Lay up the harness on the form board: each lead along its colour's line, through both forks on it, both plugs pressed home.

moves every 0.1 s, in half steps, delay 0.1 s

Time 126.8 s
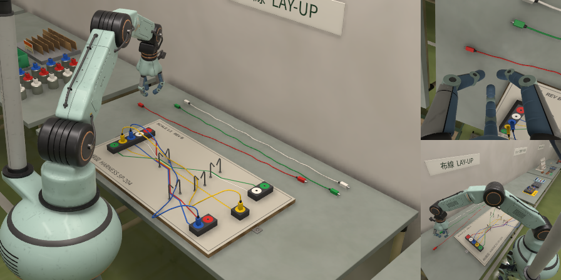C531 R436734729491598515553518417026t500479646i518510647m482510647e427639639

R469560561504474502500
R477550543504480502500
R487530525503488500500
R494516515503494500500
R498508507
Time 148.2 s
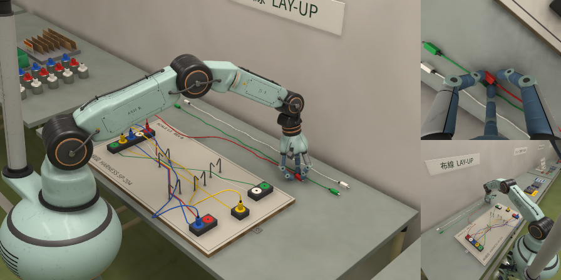C531 R568756620516598486428521566025t500480646i518510647m482511646e485659598

hold
Rt500497501i500500499
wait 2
Ri496498500m503498500
Rt500499501
Rm503498500
Ri496498500m504498500
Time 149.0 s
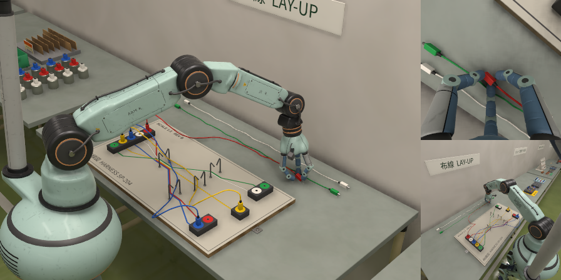C531 R568756620516598486428521566022t500479646i515509646m484509646e486659598

Ri496498500m504498500
R500504500i496498500m504498500
Ri498499500m499500500
Rt500503499i495497497m504497497
Rt500505498i493496496m507496496
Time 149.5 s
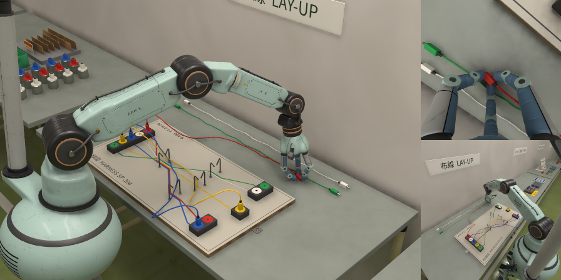C531 R568756620516598486428521566018t500479646i512507647m487508647e486659598

hold
R500500500
R500494500
R500482500
R500470500t500504499i492496496m507497497
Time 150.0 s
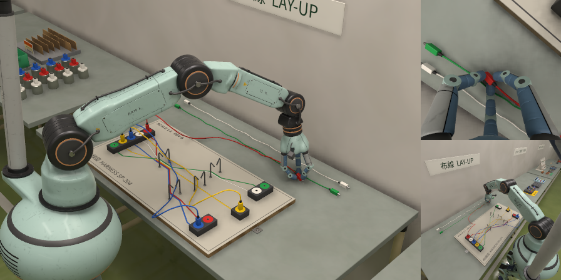C531 R568755620516598486428521566014t500482645i512506646m487506646e486659598

R499470498t500504499i491496495m509497496
R500476500t500505498i490496494m510496495
R500486500t500505498i489495494m511496495
R500496500t500505498i488495494m512496494
Rt500506497i487495493m513495493
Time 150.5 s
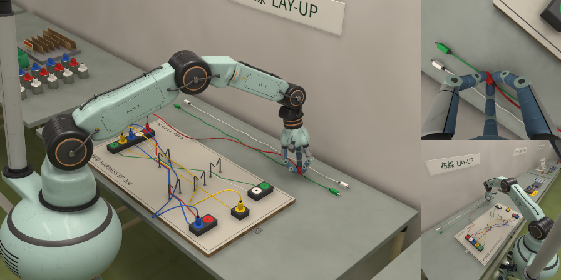C531 R568749620516598486428521566012t500484645i511505646m488506646e484655597

R500500500
Rt500505498
Ri486496492m513496493
hold
R500496497t500508496i481493489m518494490
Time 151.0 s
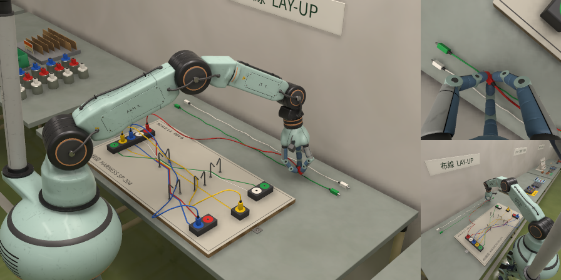C531 R568749620515598486428521566011t500485644i511505646m488506645e484655597

R500488493503502500500t500509496i480493488m520493489
R501472484506504501500
R501454474508504501500m520493488
R501436464512506503500i479493487
R501422454515508504500m521494488
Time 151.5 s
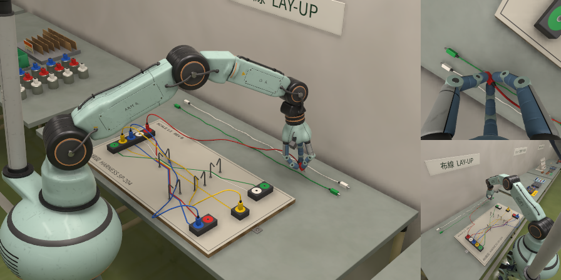C531 R568741615514599491430517569010t500486644i511505645m488506645e483650594

R501412449516508505500
R500406444519508505500
R499408446519508505500i479494487
R500406444518510504500t500507497
R500410447516510505500t500506497i478494487
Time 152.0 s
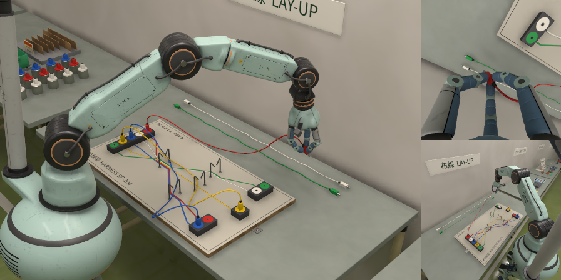C531 R568719603510599505435503576010t500486644i511505645m488506645e479637582

R500410447518508507500m522494487
R501418452516506505500
R503432460514506502500
R501450472510506503500
R499470483507504502500i478494487m521495487
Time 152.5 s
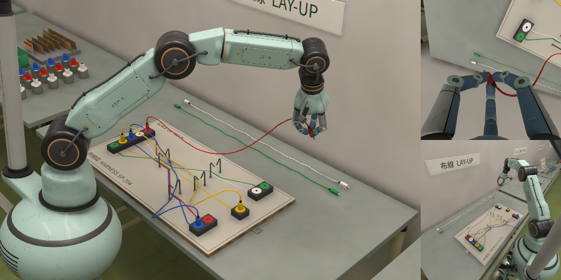C531 R569696590508598520441488580010t500486644i511505645m489506645e478631571

R500484490
Rt500505498
Ri478495487
Rm522495488
hold
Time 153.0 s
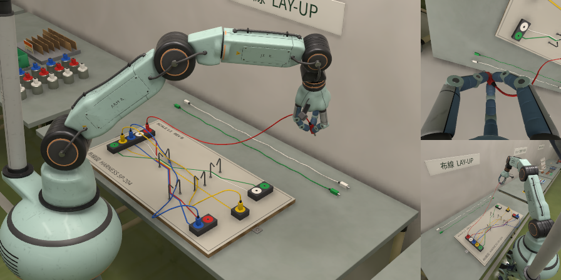C531 R568691587507597523442485580010t500486644i511506645m489506645e478631569

hold
Rt500504498 B492499500
Rm522495487 B478498500
B463497500
B452496501
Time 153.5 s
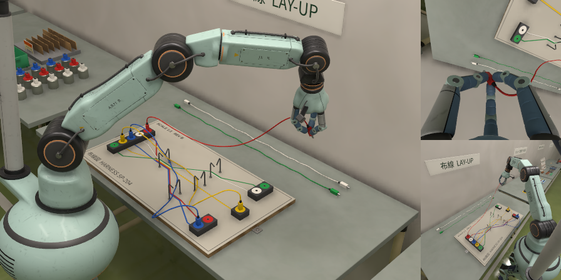C531 R565692584507597522442485580010t500486644i510506645m488507645e475631566

B446496501
Rt500503498 B448496501
Ri477496486 B454497500
Rm523495487 B467497500
Rt500503499 B481498500
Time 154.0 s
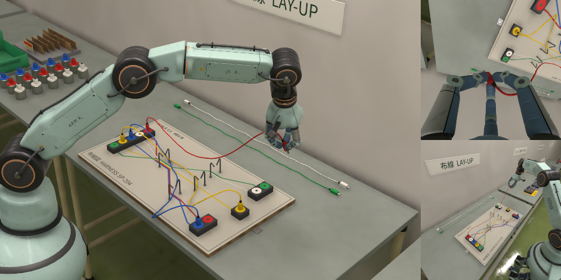C531 R546691563507597523442485580010t500486644i510506645m488507645e457631546

Rm522496487
hold
hold
hold
Rt500502499
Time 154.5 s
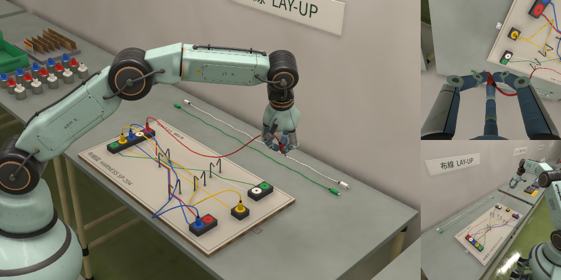C531 R545692562507597523442485580010t500486644i510506645m488507645e454631543

Rm523496487
hold
hold
hold
hold
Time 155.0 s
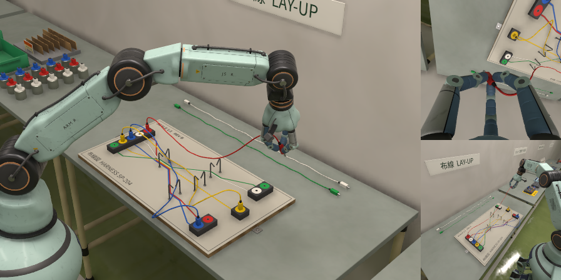C531 R544691561507597523442485580010t500486644i510506645m488507645e454631543

hold
R494498495502500503500
R483496488506498508500
R469492479511498514500
R455488467516496521500
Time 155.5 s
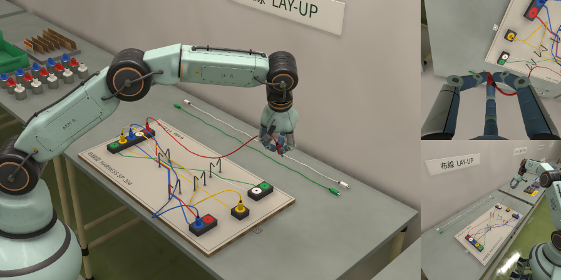C531 R542691560503597526442480579010t500486644i510506645m488507645e453631542

R438486454519494528500
R423484445524494535500
R416482443524496535500
R409484443521498531500
R406486449518500524500
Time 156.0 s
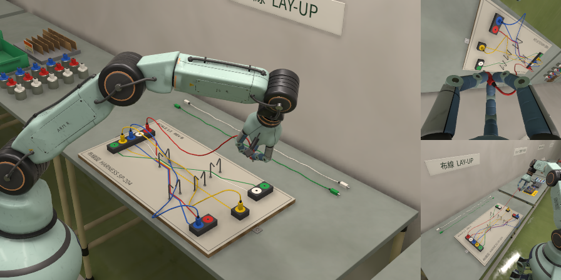C531 R522686547476587543449451571010t500486644i510506645m488507645e452629532

R402486451513500518500
R399488453506502511500
R400490458502506506500
R415492464500506503500
R430494470498504501500t500501500
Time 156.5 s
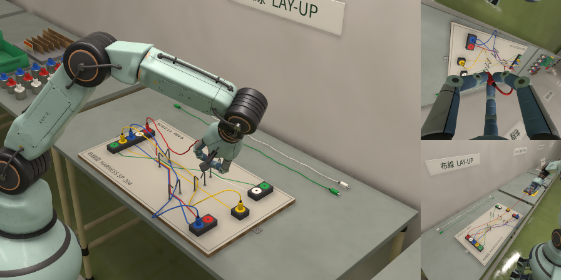C531 R496683534469580552457440567010t500486644i510506645m488507645e437615527

R451496479498502501500
R472498489
R488500494t500502499
R496500498
hold
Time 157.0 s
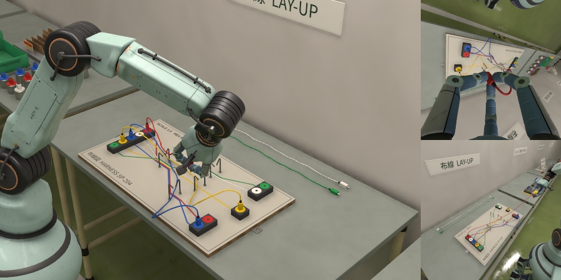C531 R486682530469580552459440568010t500486644i510506645m488507645e428609527

hold
hold
hold
hold
R510500503
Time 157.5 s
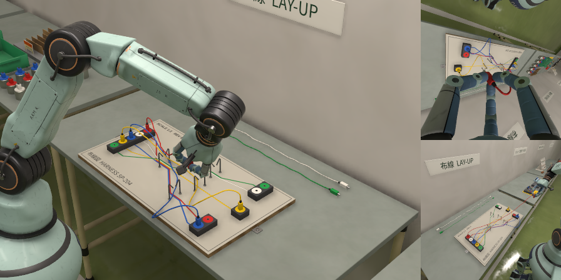C531 R486682530469580552459440568010t500486644i510506645m488507645e428609527

R517500509500498500500t500501500
R524502522500494500500
R526504538500494500500
R510506550500496500500
R491508554
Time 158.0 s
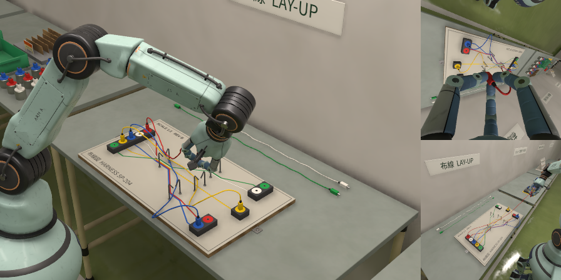C531 R491683536467580550456440567011t500485644i510506645m488507645e432611529

R482508556
R482508556
R482510556
R480508550
R476508518501506502500
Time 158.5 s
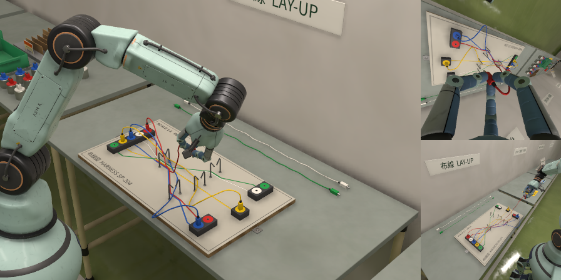C531 R486685552467580550456440567011t500485644i510506645m488507645e427608535

R474510485502512499500
R481508475502510499500
R491502479500506500500
R499500488
R499500496
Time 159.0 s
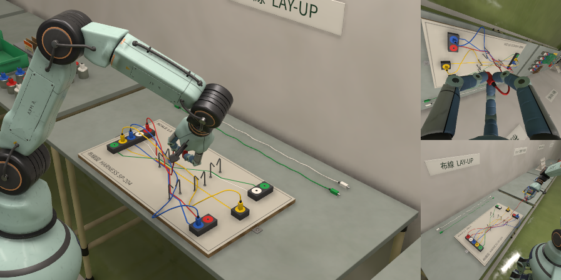C531 R482687549471580553461440569011t500485644i510506645m488507645e422605535

hold
hold
hold
hold
hold
hold
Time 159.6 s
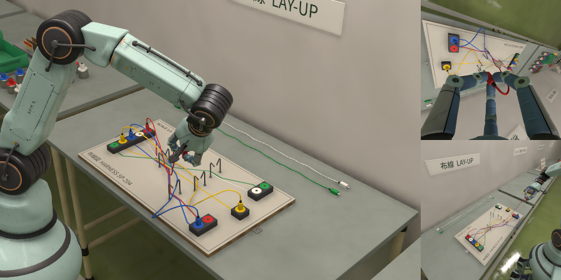C531 R482687549471580553461440570011t500485644i510506645m488507645e422605535

R506506498500498500500
R510516497500496500500
R510536493
R507554490
R503562488
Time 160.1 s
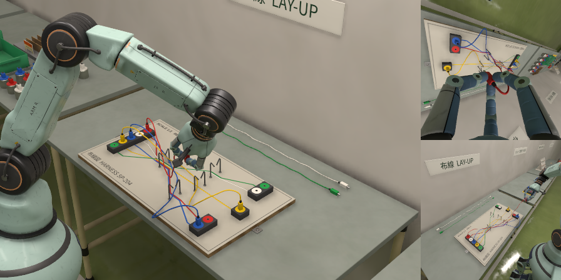C531 R483691548470580552459440569011t500485644i510506645m488507645e425607534

R503566488
R507568490500496500500
R512570496500490500500
R520566513499476498500
R528560527499462498500
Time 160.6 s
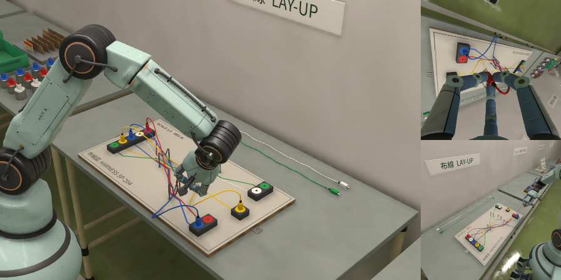C531 R485709545467579552457439567011t500485644i510506645m488507645e435613532

R535560539500452500500
R538560544500450500500
R536558541499454498500
R529558535499460498500
R517560522500474500500
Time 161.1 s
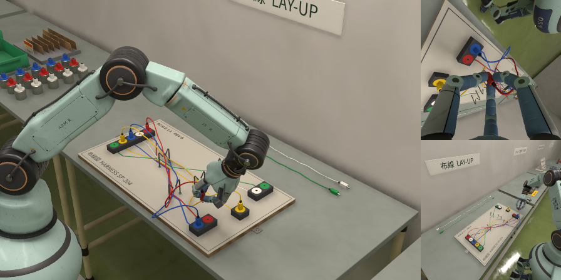C531 R494726554449580533433439543011t500485644i510506645m489507645e453630539

R508558511500488500500
R504544502
R500526500
R500512500500500497500t500501500
R500506500
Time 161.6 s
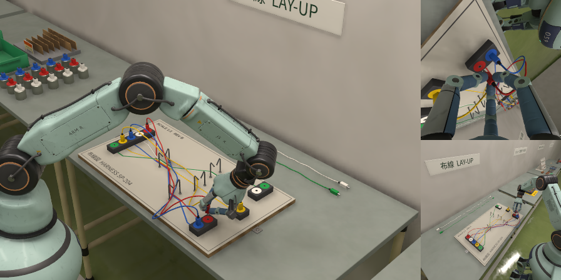C531 R496739557445579526428439535011t500485644i510506645m489507645e460640542

R500502500500500500500
hold
hold
R500508500
R501516502502500499500
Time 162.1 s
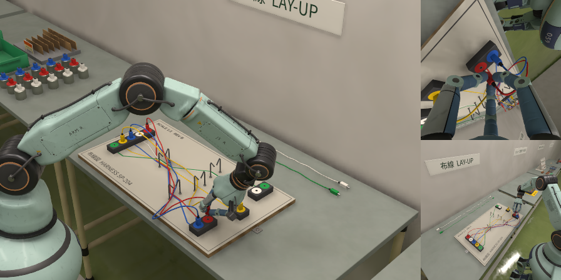C531 R496740557446580526428440534011t500485645i510506645m489507645e460640542

R501518504
R498514504
R500512503
R500512500
hold
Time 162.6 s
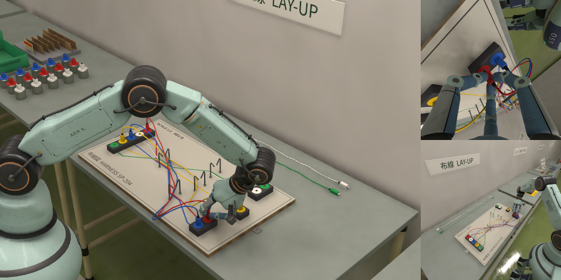C531 R496744558446580527428440534011t500486645i510506645m489507645e461642542

hold
R500504500
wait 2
R500510500
R500516500
R500520500
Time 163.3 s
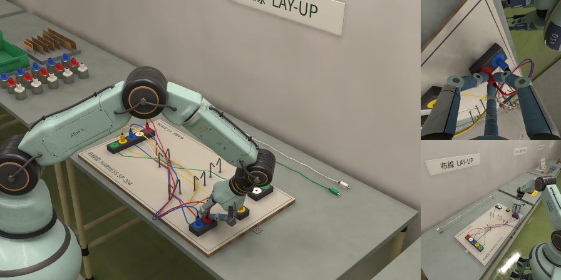C531 R496745558446580527428440534011t500486644i511508646m489509645e461643542

R500522500
R500520500t500510495i481485488m519485488
hold
hold
Rt500505497i482492489
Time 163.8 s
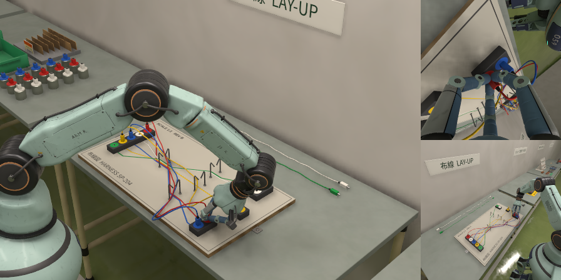C531 R496747558446580527428440534006t500491642i510503644m488504645e462644542

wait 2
R498502501t500504498i486496492m515495492
R497500502t500501500i495499498m505498498
Rt500499500i501501500m499501500
R498500501t500497500i503502500m497502500
R497498502499498498500t500497500
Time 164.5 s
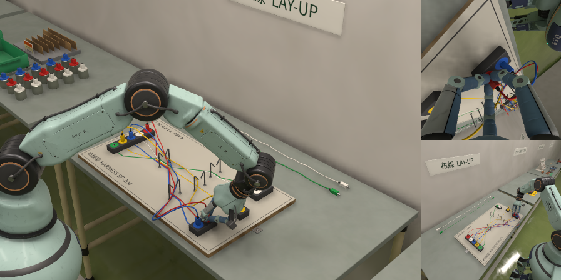C531 R496747558446580527428440534007t500490642i511501645m487503645e462644542

R497496502497496492500
R497492502492492483500
R497488502489488476500t500499500i502503501
R495482504486482468500
R494480505484478459500t500499501i503504501m499502500
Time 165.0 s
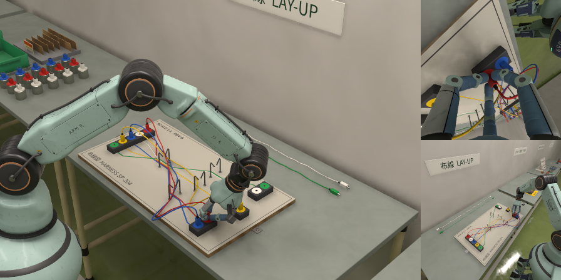C531 R496746558452585521421448532012t500487642i513502644m485504645e458637545

R492478503483476455500t500497502i503505501m498504501
R494478502487476457500t500495503i503505501m498504501
R495482504489480463500t500495503i502504501m498504501
R497486502491484469500t500496502
R498492501495490481500i501502501
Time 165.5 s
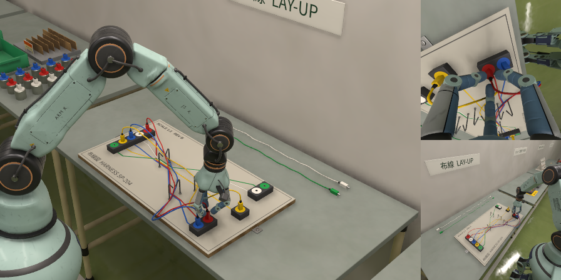C531 R495742558486599503403485518020t500483645i516508645m483508646e441619550

R498496501499494488500
R500498500
R500498500499500498500
hold
R500500500500500500500
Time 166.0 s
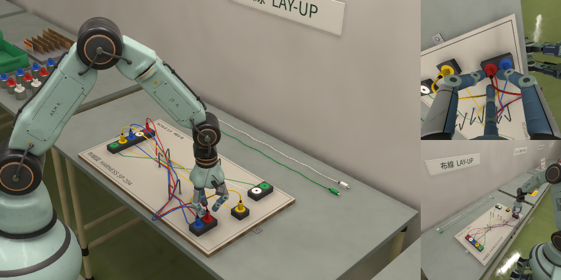C531 R495740559500600500401500511024t500480646i517510646m482510646e436615551

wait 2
Rt500504500i496498500m508496500
hold
Rt500504500i496498500m504498500
Rt500504500i496497500m504498500
Rt500504500i496498500
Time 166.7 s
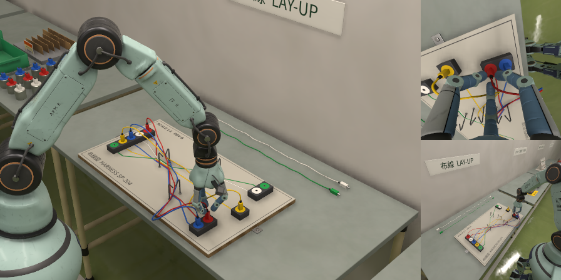C531 R495740559500600500401500511015t500484646i514508647m488506646e436615551

Rt500504500i496498500
Rt500502499i496498498m504498498
Rt500502500i499499500m501500500
R502504499t500503499i495497498m505497498
R500508497t500506497i491495495m509495495
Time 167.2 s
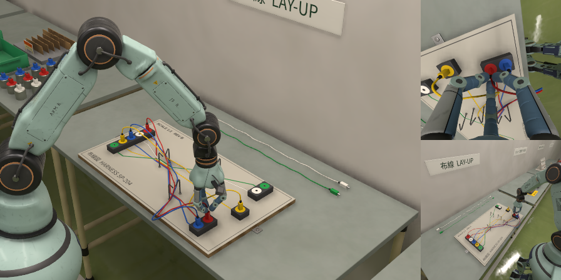C531 R495740559500600500401500511006t500489646i509505646m491505646e436615551

R500512497t500499500i501500500m499500500
R500516497t500498501i502502501m498502501
R502522499t500497501i501502501m499502501
R500524500t500503499i495498498m504499499
R499526498t500506497i491496495m505497498
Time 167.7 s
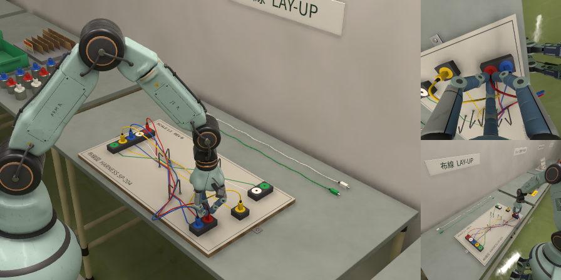C531 R495742558500600500401500511004t500489646i510505646m494503643e437616551

R500530497
R502530496t500506497i490496495m506497499
R502530496t500504498i493497497m504498500
Rt500503499i494497498m503499501
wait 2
R502520496
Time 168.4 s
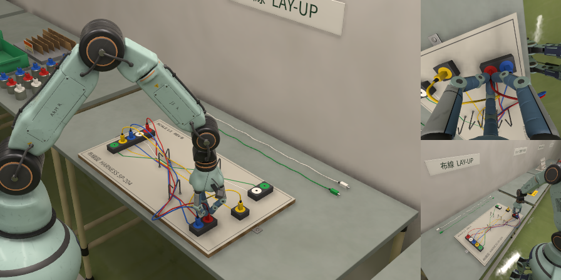C531 R495743559500600500401501511002t500490645i509505644m494503641e438617551

R502512496
R502504496
R502498499i493497497
Rt500505498i493496497m505498499
R502500499i492496496m507497498
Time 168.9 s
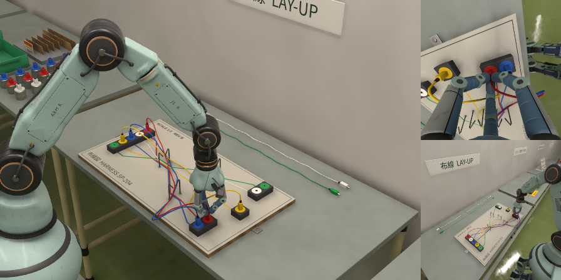C531 R495742558500600500401500511002t500490645i509505645m493503644e437616551

Rt500506497i491495495m508496497
Rt500507497i489494494m509495496
Rt500507496i489494493m509495495
Rt500503498i494497496m504498498
Rt500495500i503502499m495503501
Rt500489501i509506500m489507502
Rt500489501i510506501m487508503
Rm487508503
Ri504502501m494504501
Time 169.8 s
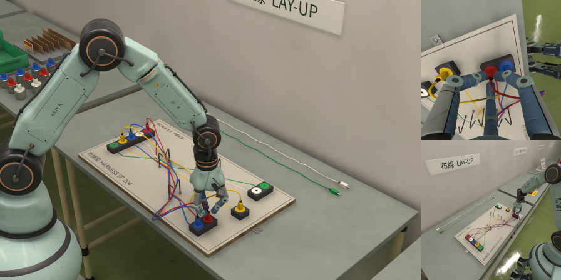C531 R496742558500600500401500511018t500481646i515508646m486508645e437616551

Rm499501500
R502500499
R509494498t500501500
R518484497
R529464495
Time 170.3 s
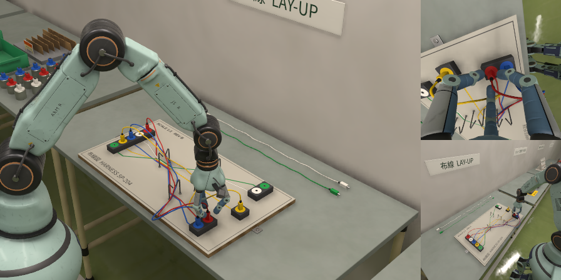C531 R496741558500600500401500511027t500478646i518510646m481511646e437616551

R536444498
R530422507500508500500
R517414525499520498500
R491434554499536498500
R470458580497554500500
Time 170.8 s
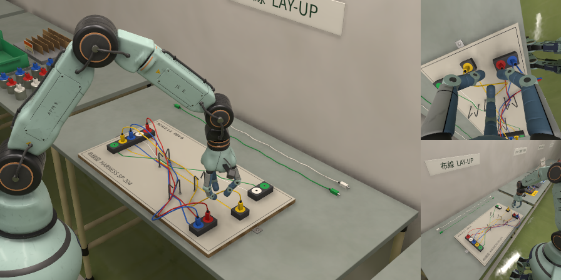C531 R503727559500600500401500516026t500479646i519510646m481511646e433613550

R458470600496566501500
R453476611496574501500
R450488613498576501500
R452498615498578501500
R452506615497578502500
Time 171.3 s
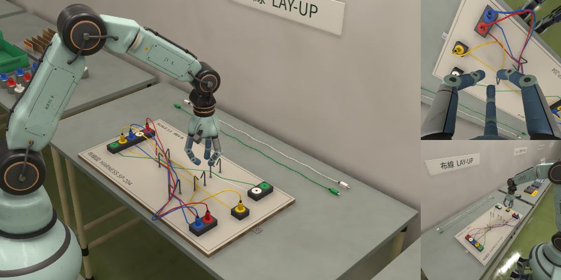C531 R492716586500600495430503572026t500479646i519510646m481511646e424610559

R453510613498576504500
R452514615498576504500
R450514616498576504500
R450514613500576503500
R450514613501578504500
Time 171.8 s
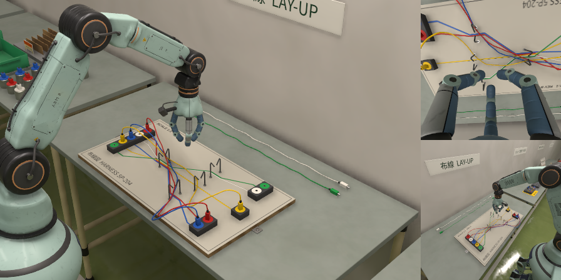C531 R478718617494600494495506600026t500479646i519510646m481511646e424615573

R450514613502576506500
R452514615500576507500
R453512613502578506500
R452514615502578506500
R452512612504576505500
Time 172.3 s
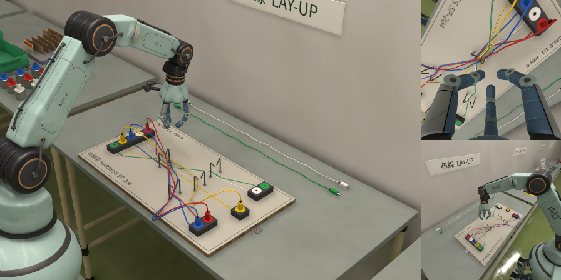C531 R463722649487599499562509578026t500479646i519510646m481511646e423623587

R452514612504576505500
R452512615504576505500
R453514613505576504500
R453514611507576502500
R452518609507576502500
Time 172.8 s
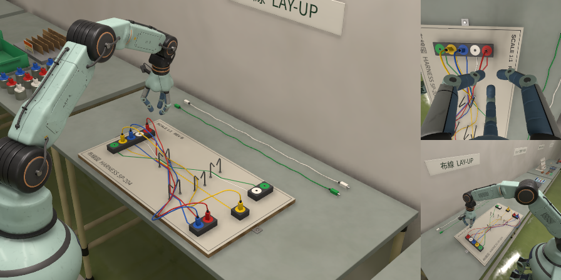C531 R449725680487599510598511518026t500479646i519510646m481511646e419634601

R455526607505574504500
R458534600507572502500
R462540589507566502500
R468540574506556501500
R478536557504544499500
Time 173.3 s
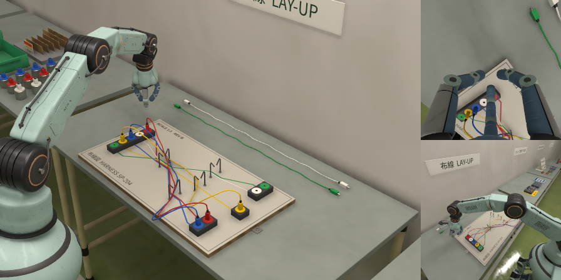C531 R436733708495598520587514453026t500479646i519510646m481511646e412650615

R484530545504534499500
R489520528504524499500
R495512516503514500500
R499504508
R500504503500502500500
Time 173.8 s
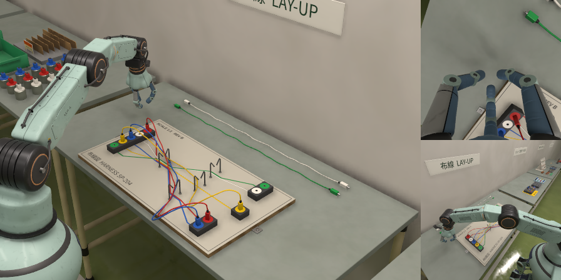C531 R431739718502597523570515430026t500479646i519510646m481511646e408663622

hold
R500500500
B501500500
B509498500
B522496500
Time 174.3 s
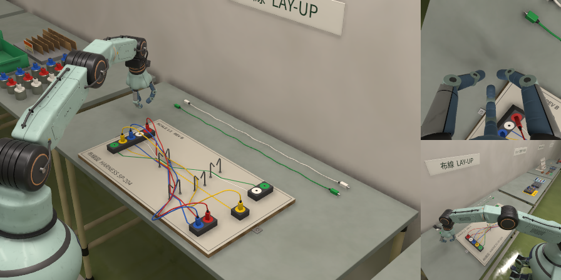C531 R431740719502597523569515429026t500479646i519510646m481511646e408664622

B536493501
B548490501
B554489501
B553489500
B548490500
